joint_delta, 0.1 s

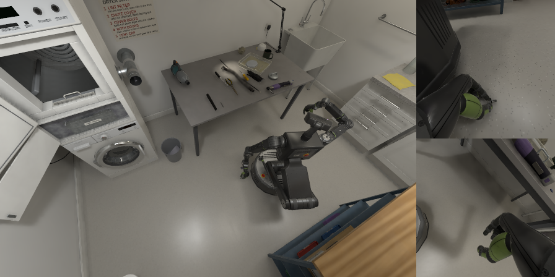R joints 91 66 -63 116 94 -92 19, 401 -259 690, -19 -14 -97, 82 52 -23, 15, tips 15 26 124, 15 69 126, 6 44 75, -10 40 66, -21 39 60. L joints 15 29 -112 41 98 -39 -116, -6 364 18, -17 45 -87, 77 61 17, 0, tips 15 -36 124, 16 -58 126, 6 -43 71, -9 -40 64, -21 -39 57. Torso joints 11. Base. Camera -634 855 1965, 53 -5 -85, -7 -100 1

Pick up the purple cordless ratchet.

R500500500500500500500501t500499500i500500500m500500500r500500500l499500499 L505507495517493501513501t500497499i500503499m500500499r499499498l500500499 B500500500
